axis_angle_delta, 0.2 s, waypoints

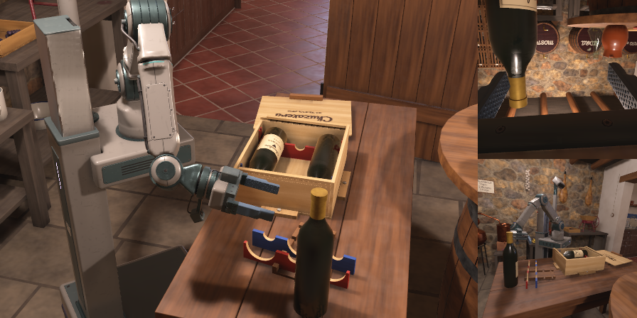R 98 -658 221, 76 -61 -21, 60 79 -10, 108. Base. Camera -449 -1513 913, 42 76 -50, 88 -48 0

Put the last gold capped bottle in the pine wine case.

position: -2.1 -3.4 -4.4; rotation: 0.09 -0.67 -0.73 7.5
base: 0.0 0.0 0.0
